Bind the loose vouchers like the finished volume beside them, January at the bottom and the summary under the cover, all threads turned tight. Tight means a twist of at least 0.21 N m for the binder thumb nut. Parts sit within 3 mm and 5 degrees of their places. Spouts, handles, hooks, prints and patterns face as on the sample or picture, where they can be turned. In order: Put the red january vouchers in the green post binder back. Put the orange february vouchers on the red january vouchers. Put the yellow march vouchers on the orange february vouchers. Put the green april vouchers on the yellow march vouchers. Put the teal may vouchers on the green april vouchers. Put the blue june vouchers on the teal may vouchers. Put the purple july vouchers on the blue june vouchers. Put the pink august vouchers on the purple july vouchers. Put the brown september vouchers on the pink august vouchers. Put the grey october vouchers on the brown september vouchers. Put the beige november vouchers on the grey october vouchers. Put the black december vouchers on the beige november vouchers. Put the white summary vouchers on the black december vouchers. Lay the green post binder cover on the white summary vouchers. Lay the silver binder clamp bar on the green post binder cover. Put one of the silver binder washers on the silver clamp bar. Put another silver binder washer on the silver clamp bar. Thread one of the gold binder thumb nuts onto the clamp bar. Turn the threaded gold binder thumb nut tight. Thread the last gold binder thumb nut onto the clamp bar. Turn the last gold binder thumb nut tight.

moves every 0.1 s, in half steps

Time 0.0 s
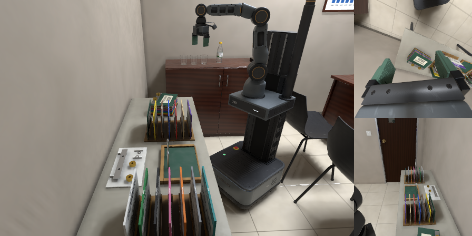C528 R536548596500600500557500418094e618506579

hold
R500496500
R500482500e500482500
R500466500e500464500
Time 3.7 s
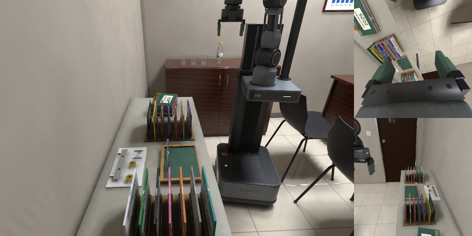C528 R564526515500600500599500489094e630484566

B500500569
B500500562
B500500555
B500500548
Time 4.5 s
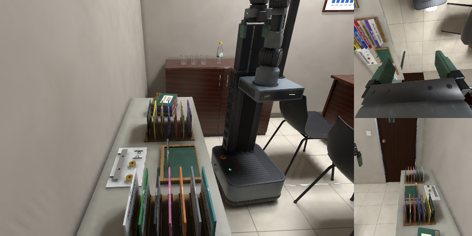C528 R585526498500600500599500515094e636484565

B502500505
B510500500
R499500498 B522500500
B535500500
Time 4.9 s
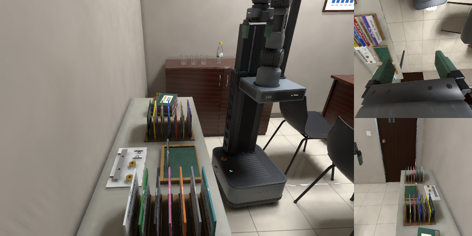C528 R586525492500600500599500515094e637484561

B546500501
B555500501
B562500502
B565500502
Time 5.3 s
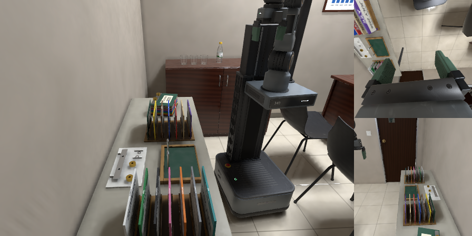C528 R590526468500600500599500515094e641484539

B566500502
B563500502
B558500502
B550500501
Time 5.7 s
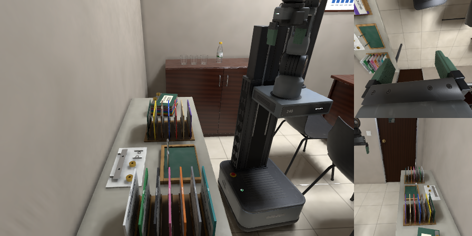C528 R595526442500600500599500516094e645484513

B540500501
B528500501
B515500501
B506500497
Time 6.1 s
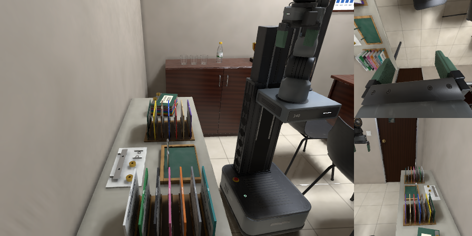C528 R597526432500600500599500516094e647484500

B505500490
B511500479
B518500468
B524499458
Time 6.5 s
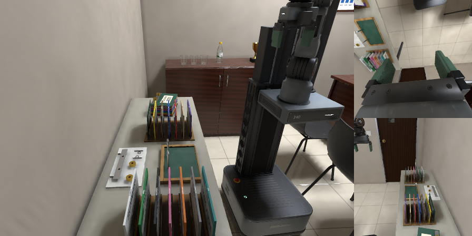C528 R592526431500600500600500510094e647484496

B529499449
R497500500 B534498441
B538498436
B541497429
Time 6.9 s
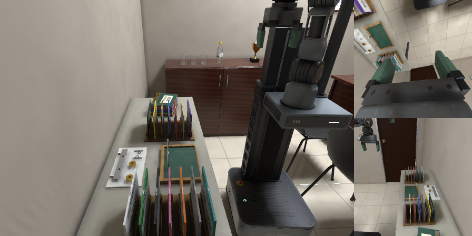C528 R578526428500600500600500492094e644484483

R500502500 B544497425
B547496420
B549496419
B549496417
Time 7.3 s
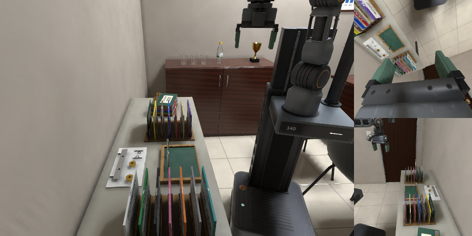C528 R559526428500600500595500469094e636484466

B549496418
B548496419
B547496423
B545497426
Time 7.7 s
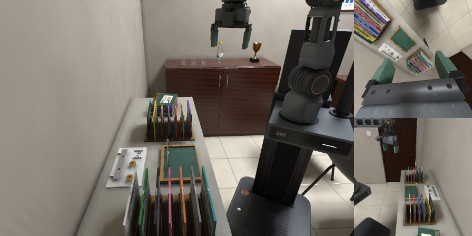C528 R540526432500600500585500447094e624484451

B541497432
B537497437
B533498444
B528498454
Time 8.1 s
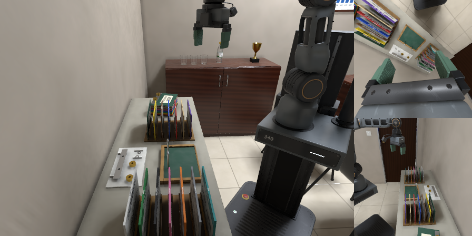C528 R526526438500600500574500433094e612484441

B523499463
B517499471
R500498500 B511499481
R502498499
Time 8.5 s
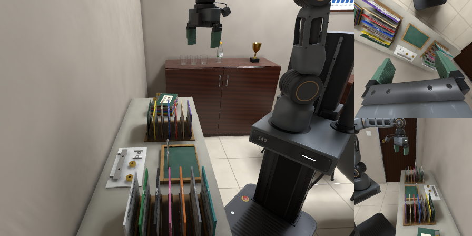C528 R521526441500600500569500428094e606484437

hold
hold
hold
hold
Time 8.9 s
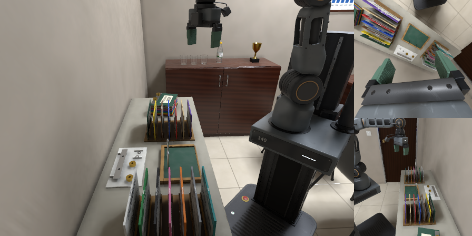C528 R521526441500600500569500428094e606484437

R495516509504494499460 B500500500
R488534520506488498460
R480556532512480495460
R475572542513474494500
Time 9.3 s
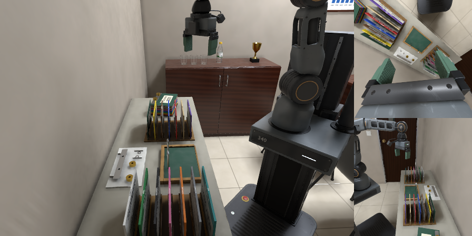C528 R519534445503600506576502436091e603484437

R471582547516470494500
R470586548518470493460
R471586547519470495460
R471586547519470495460
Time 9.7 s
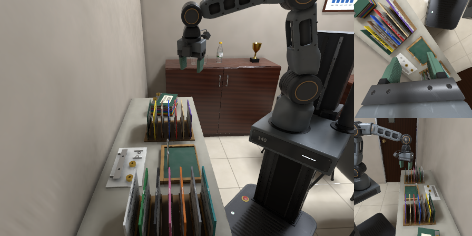C528 R513552455504598519589505454055e594486438

R473586546518468493462
R472586544518468493500
R472586541519468495500
R473586540519468495500
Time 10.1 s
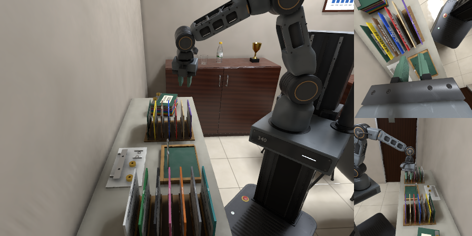C528 R507570465504595532597504477022e584489440

R475586539518468493500
R473584540518470493500
R470578545517472496500
R467568548515474496500
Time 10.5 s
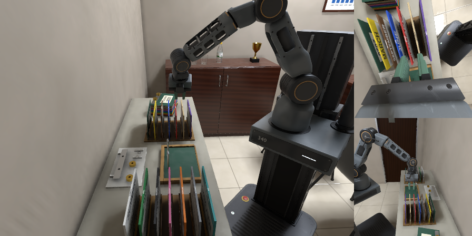C528 R501588474500590544600501498022e573495442

R470548543510482497500
R477528532506490501500
R488510517
hold
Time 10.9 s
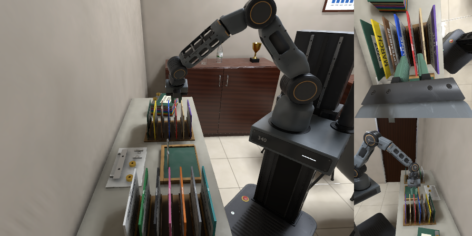C528 R498593479498589546600500505022e567500444

R498498501
hold
R498504501
R498524510502502499500
R496548517500502497500
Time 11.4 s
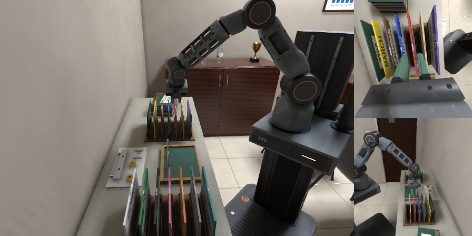C528 R497595480498588547600500505022e566501445

R496566514
R498572507
R501564502
R500548500
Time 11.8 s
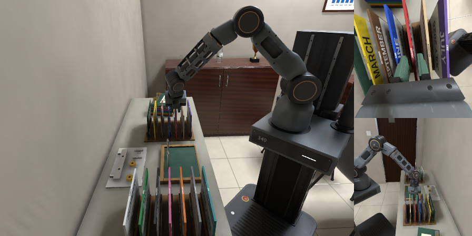C528 R497609482499588547600499504022e559507447

R500526500
hold
hold
R500500500500500500478
hold
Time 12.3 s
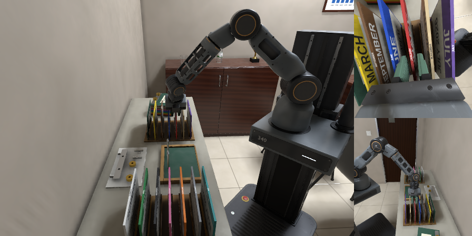C528 R497612482499588547600499504022e557509447

hold
hold
hold
hold
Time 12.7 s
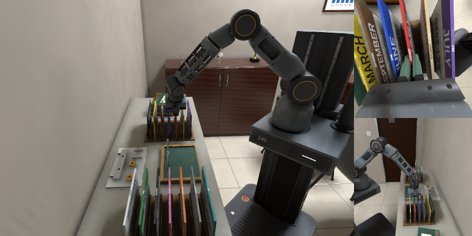C528 R497612482499588547600499504005e557509447

R499496498
R499478493
R500456484
R502428475
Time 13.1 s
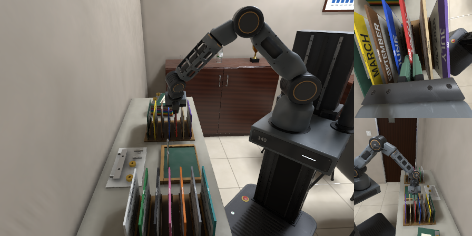C528 R497606480499589547600499504005e559507446

R502408467
R502394465
R502392462
R503400453501500507500
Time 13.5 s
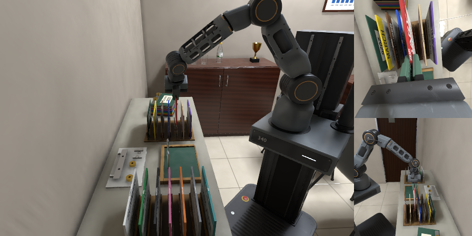C528 R497584472498588547600500504005e569498441

R507418445501500517500
R511452441499500527500
R511484441498500535500
R513504443498500538500
